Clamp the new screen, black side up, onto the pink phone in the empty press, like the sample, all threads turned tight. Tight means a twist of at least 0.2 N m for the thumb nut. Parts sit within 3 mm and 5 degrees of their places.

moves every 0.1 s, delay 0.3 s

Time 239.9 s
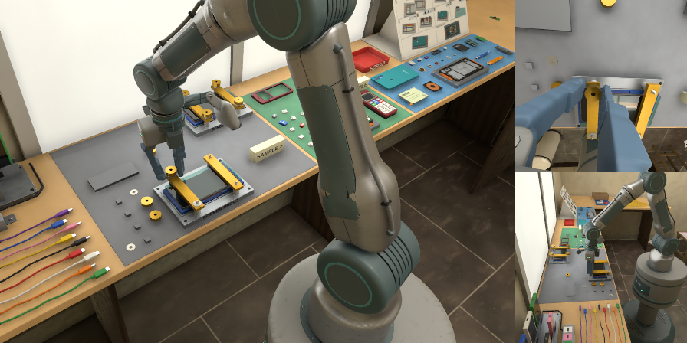C543 R469678434506600502590493542028e521553385

R502499497500518500500
R502499495500536500500
R501499493500548500500
R500499492500555500500
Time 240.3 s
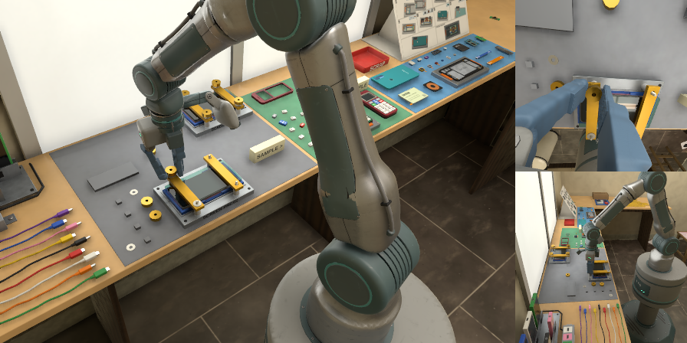C543 R469678434506600503590493542023e521553384

R499499492500558500500
R497499493499558500500
R496499494499559501500
R495499494500559501500
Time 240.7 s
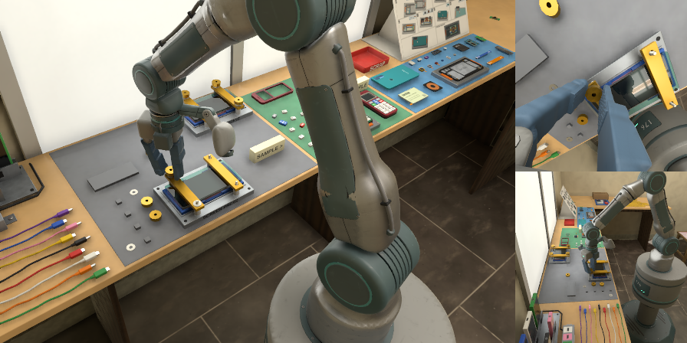C543 R469678432507600499595493469023e521553385

R494499496500559500500
R493498497499558500500
R493498499500558501500
R493498500500559501500
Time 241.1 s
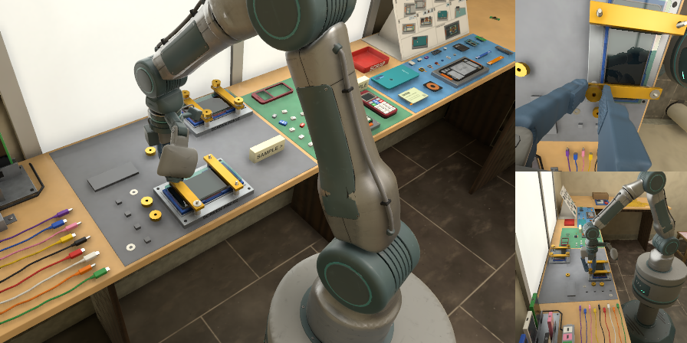C543 R467678430504600495546494411023e521553385

R494498502500559501500
R494498503500559501500
R495498504500559501500
R497498505500559501500
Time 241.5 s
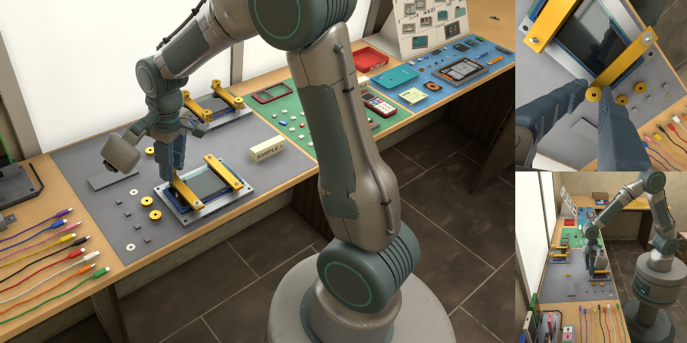C543 R464678431498600495450494413023e521553385

R498498506500559500500
R500498506501558500500
R501498506501558500500
R502498505501559500500
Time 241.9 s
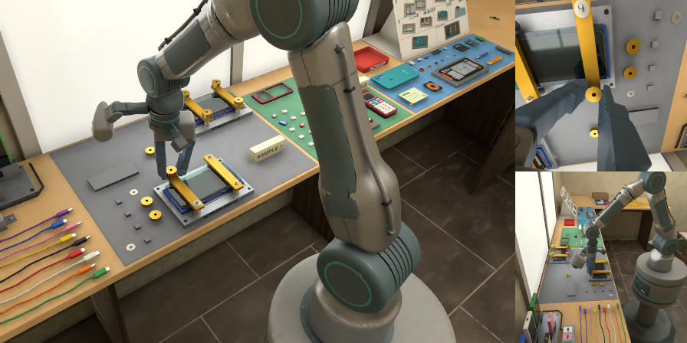C543 R463678433495600498401494484023e522553385

R504498505501559500500
R505498504501559500500
R506498502501559499500
R506498501501558499500
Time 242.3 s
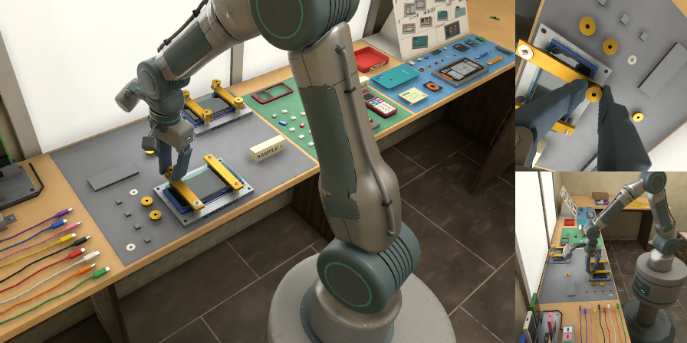C543 R464678435496600503425495566023e522552385

R506498500501551499500
R505498499501542500510
R503498499501525500509
hold
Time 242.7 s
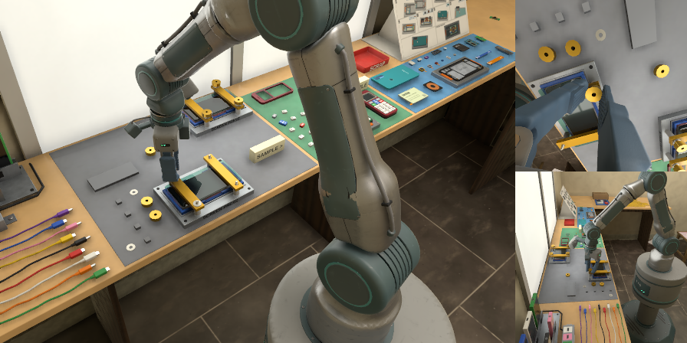C543 R466678436500600506502494600023e522552384

R501498500
R501498500500497499500
R499499501500483500500
R496499502500466500500
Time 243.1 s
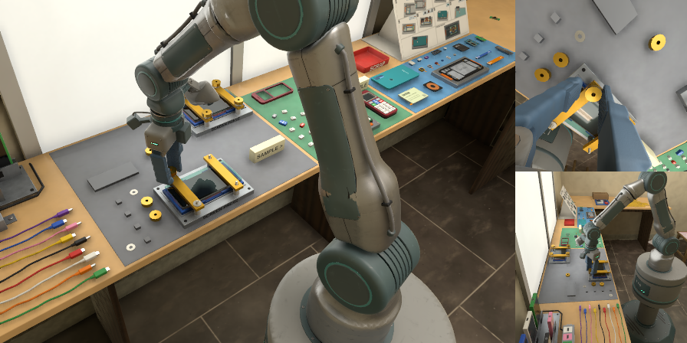C543 R467678436502600506532494595032e522552384

R495499501500452500500
R493499499500444500500
R493499497500442501500
R493498495500441501500
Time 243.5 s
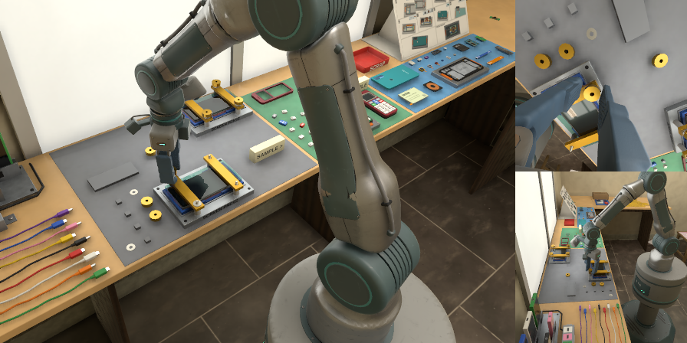C543 R466678437501600506497494600032e521553385

R495498494500441501500
R496499493500441501500
R498499492500441500500
R499499491500441500500
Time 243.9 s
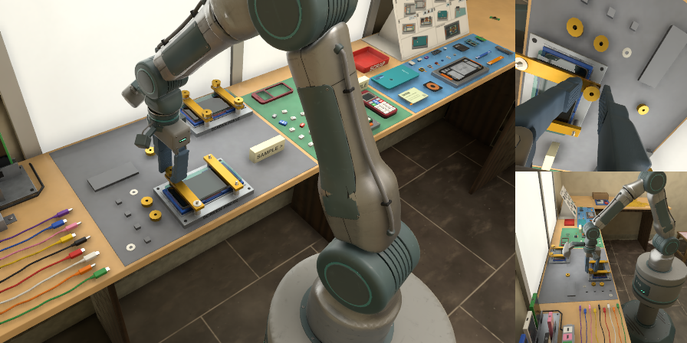C543 R463678436496600504421495562032e521553385

R500499491500442501500
R502499491499442501500
R505498492499441500500
R506499494500441500500
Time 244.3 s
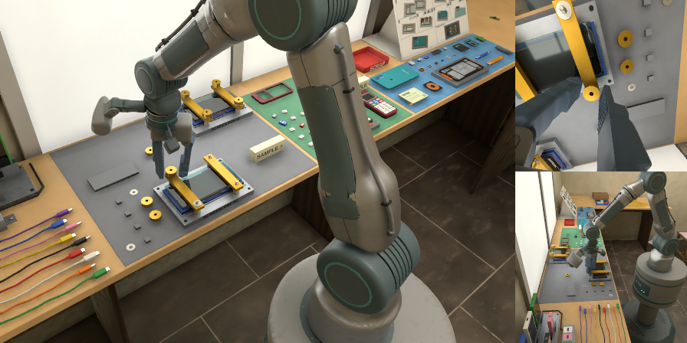C543 R462678433495600500401495489032e521553385

R507499495500441500500
R508499496500441500500
R508499498500441500500
R509499499500442499500
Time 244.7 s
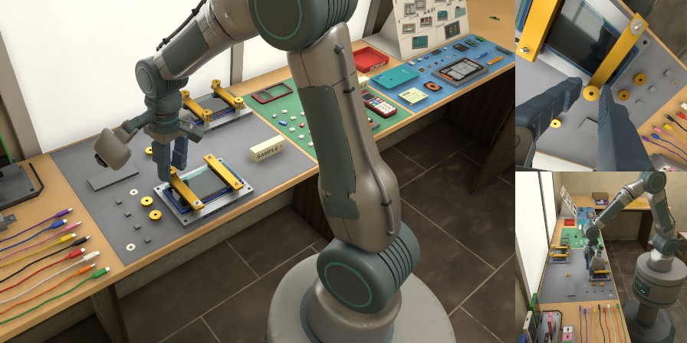C543 R464678430497600495455494411032e521553385

R508499501500442499500
R508499503500441500500
R507499504500441500500
R506498506500441500500
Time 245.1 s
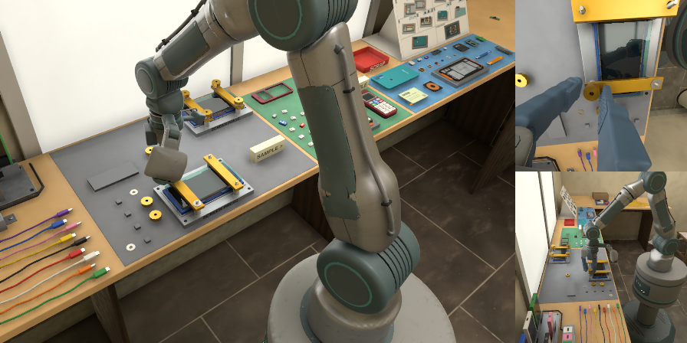C543 R467678429503600495541494409032e521553385

R503498506500442500500
R502499507501443499500
R500499506501449500500
R498499504500458500483
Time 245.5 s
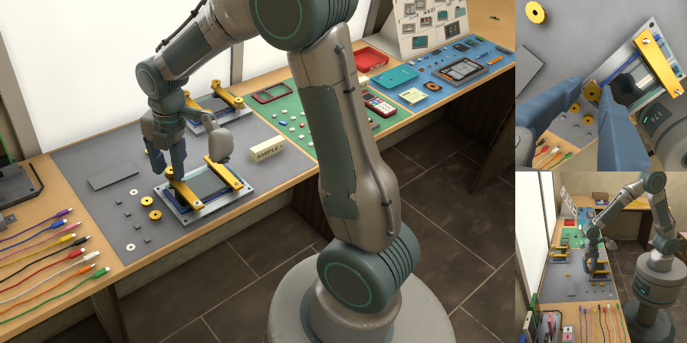C543 R470678432506600498596494474032e522553385

R499499502500476500500
R500499500501492500500
R500499499501499500500
R501498499
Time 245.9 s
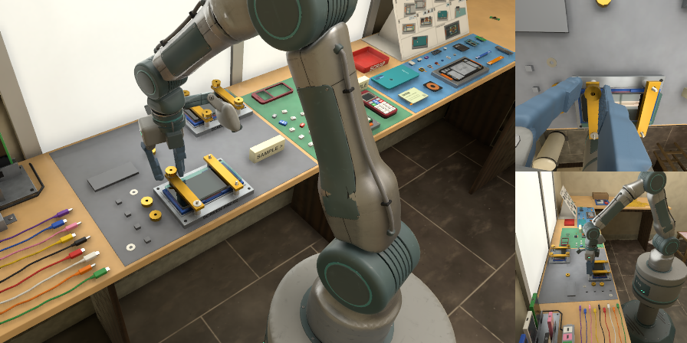C543 R469678434506600502590494542032e521553385

hold
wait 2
R502498497500517500500
R502498495500534500500
R502498494500546500500
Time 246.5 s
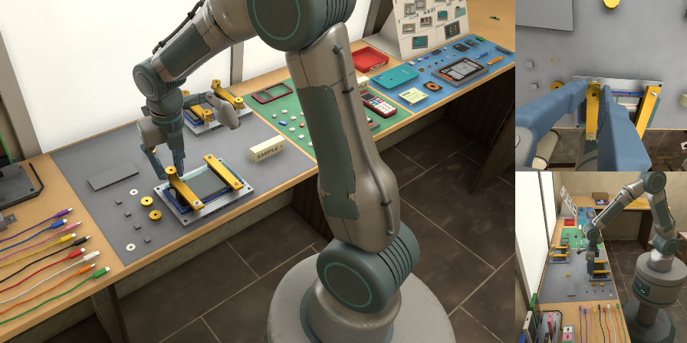C543 R469678434506600503589493545023e521553385

R501498493500552500500
R499498492500555500500
R498498493500556500500
R497498493499557500500
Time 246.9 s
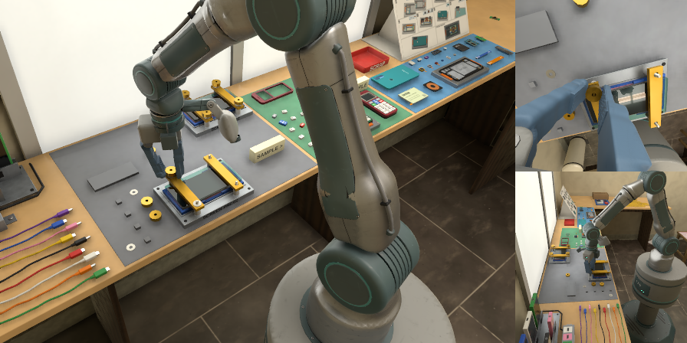C543 R469678433507600500600493504023e521553385

R496498494499557500500
R495498495500556500500
R494498496500556501500
R493498498500556501500
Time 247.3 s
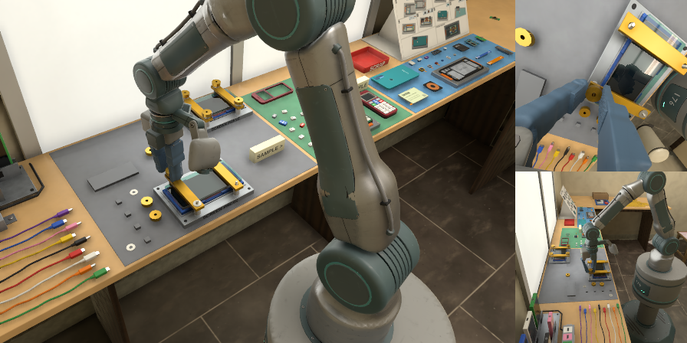C543 R468678431505600496570493429023e521553385

R493498499500556501500
R493498500500556501500
R494498502500557501500
R495498503500557501500
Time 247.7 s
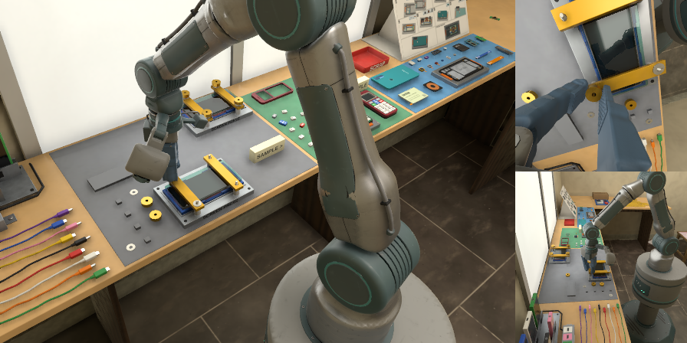C543 R466678430501600494505494400023e521553385

R495498504500557501500
R497498505500557501500
R498498505500556500500
R499498505501551500500
